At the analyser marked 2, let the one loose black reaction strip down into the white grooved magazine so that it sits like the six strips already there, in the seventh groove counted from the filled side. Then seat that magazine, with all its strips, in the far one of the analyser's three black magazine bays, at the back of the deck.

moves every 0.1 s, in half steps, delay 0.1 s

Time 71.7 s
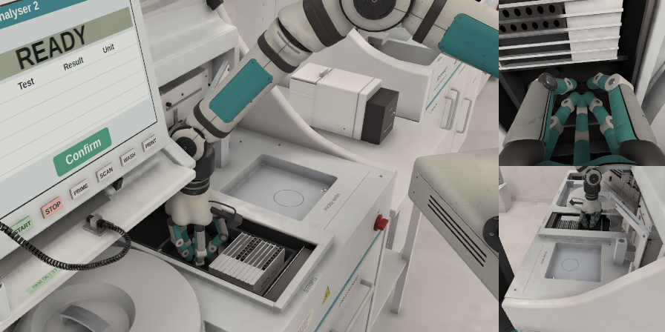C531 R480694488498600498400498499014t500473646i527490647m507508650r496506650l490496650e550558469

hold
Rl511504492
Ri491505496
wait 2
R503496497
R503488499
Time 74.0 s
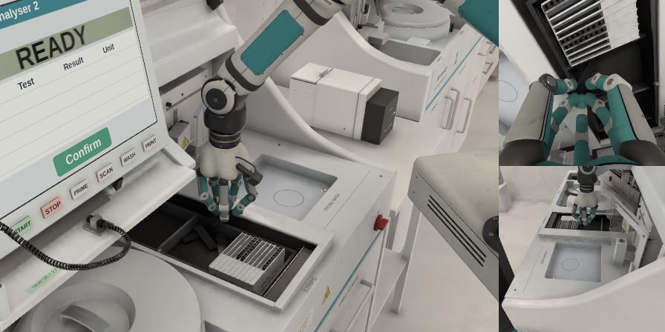C531 R496677504500600499406501533013t500474646i525489647m507509648r497505648l489496648e561542475

R563500556502536501500
R563498556501536498500
R563498556501536498500
R563500556500536500500
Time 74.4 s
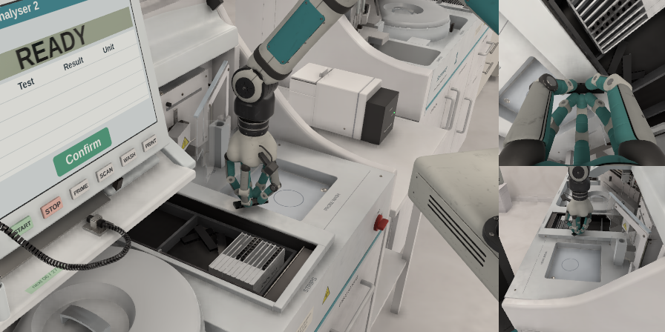C531 R510677517500600499419501558013t500474646i525489647m507509648r497505648l489496648e567538482

R563502556500534500500
R559502559500534500500
R557504561501532498500
R557508561503532499500
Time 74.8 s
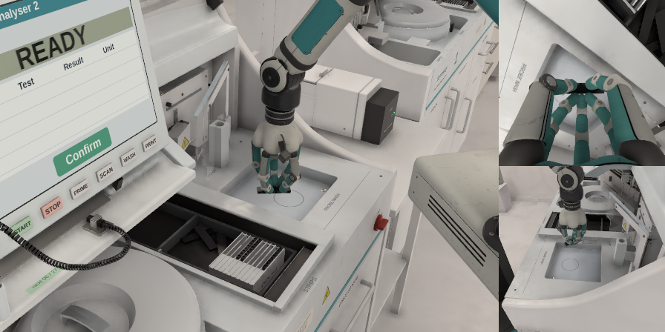C531 R523678531500600499437501578013t500474646i525489647m507509648r497505648l489496648e573537489

R555510560502532501500
R555508560500532500500
R556508563501532498500
R556508563501532498500
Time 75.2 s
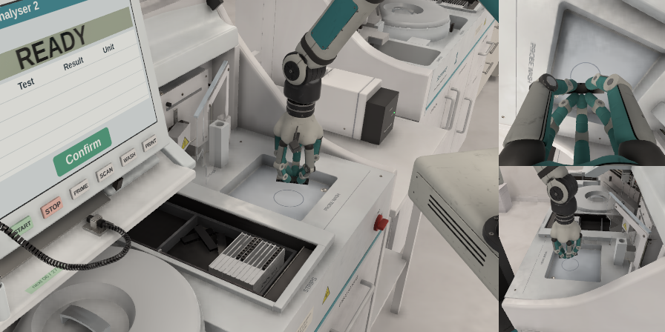C531 R535681545500600499458501591013t500474646i525489647m507509648r497505648l489496648e579539497

R554508562502532501500
R553508559502530501500
R549506554500526500500
R536504541500520500500
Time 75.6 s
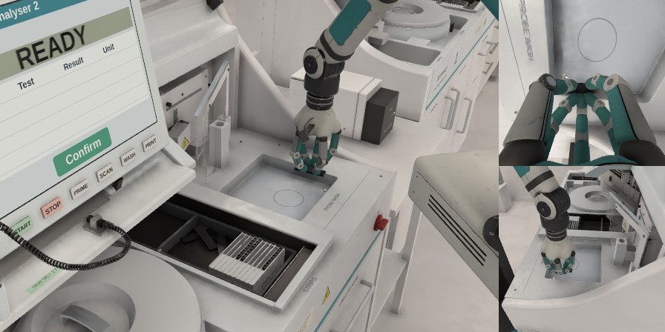C531 R547683559500600499481501598013t500474646i525489647m507509648r497505648l489496648e585542505

R525502526503514499500
R513500511
R504498499500502500500
hold
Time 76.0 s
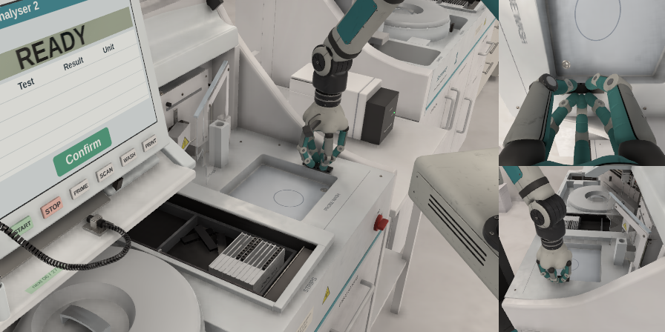C531 R551684564501600500490500599013t500474646i525489647m507509648r497505648l489496648e587543508

R503498499
hold
R505502498
R508504496
R508506496
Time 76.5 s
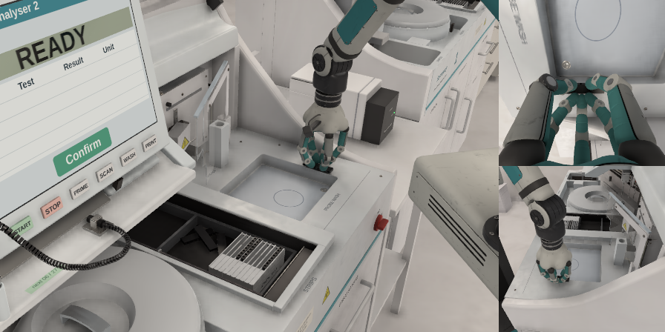C531 R551684563500600499490501599013t500474646i525489647m507509648r497505648l489496648e587544508

R505506498r506491494
R503502499t500502498i496504497m497497495r501499497l504501496
Rt500496500i503502499m507510498r490513499l489497499
Rt500492500i508500500m513518499r483524501l479493499
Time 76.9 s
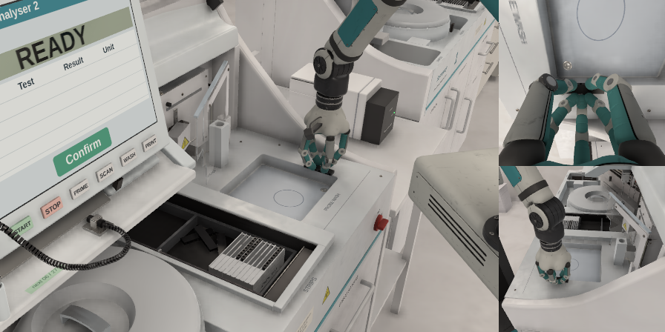C531 R552685563500600499490501599014t500474646i524489646m507510647r496505648l489496647e587544509

Rt500491501i509499501m513517500r484522499l479494500
hold
Rt500498500l493498500
hold
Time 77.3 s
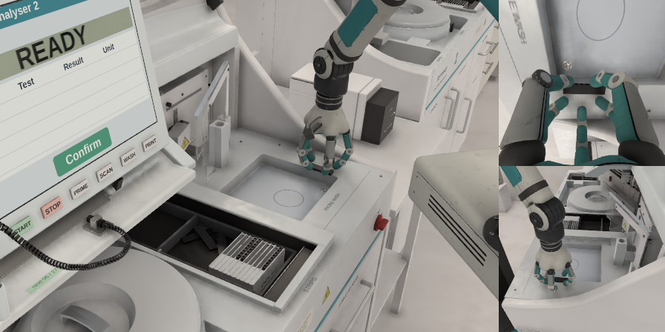C531 R552686563500600499490501599052t500465647i533489646m520527646r481527646l468490647e587544509

hold
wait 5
R503496499
R503488499
R501478496
